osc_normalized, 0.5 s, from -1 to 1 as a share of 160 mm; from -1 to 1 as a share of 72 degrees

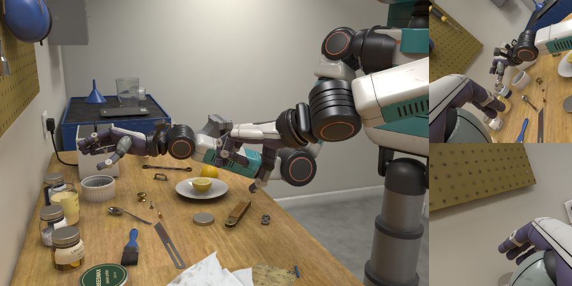R 628 -509 153, 93 -9 -36, 5 -93 36, 76, tips 15 2 122, 21 93 122, 4 93 123, -13 93 120, -28 92 103. L 526 -118 190, 17 -36 -92, -9 92 -37, 66, tips 15 -7 122, 24 -88 123, 7 -88 123, -9 -31 78, -18 -32 71. Camera 1012 337 445, -66 -70 -28, -73 68 1

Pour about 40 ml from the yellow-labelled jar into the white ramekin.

[0.160, 0.051, -0.200, 0.265, -0.041, -0.134, -0.63, 0.000, 0.000, 0.000, 0.000, 0.000, 0.000, 0.000, 0.000, 0.000, 0.000, 0.000, 0.000, 0.000, 0.000, 0.000, -0.200, -0.079, -0.163, 0.255, -0.079, -0.104, -0.42, 0.000, 0.000, 0.000, 0.000, 0.000, 0.000, 0.000, 0.000, 0.000, 0.000, 0.000, 0.000, 0.000, 0.000, 0.000]
